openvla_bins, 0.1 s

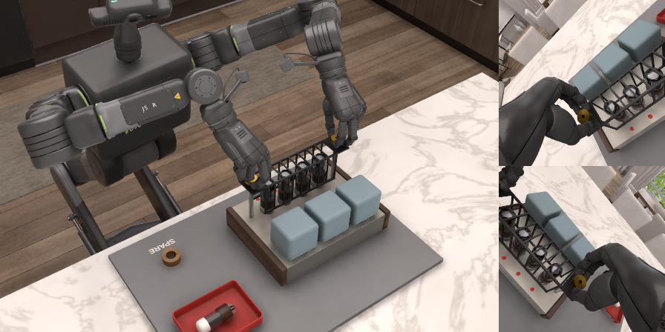R 3 24 1295, 0 73 68, 79 41 -45, 17, tips 14 31 124, 24 63 125, 6 62 125, -10 40 60, -21 40 55. L 193 -64 1389, 0 73 68, -47 -60 65, 17, tips 16 -31 124, 24 -62 125, 5 -63 125, -9 -40 60, -21 -39 54. Base. Camera 1076, -1 -74 -67

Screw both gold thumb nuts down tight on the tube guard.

128 128 128 128 158 154 5 128 128 128 128 128 128 128 128 128 128 129 126 128 128 127 128 128 127 129 158 155 5 128 128 128 128 128 128 128 128 128 128 128 128 128 128 128 128 128 128
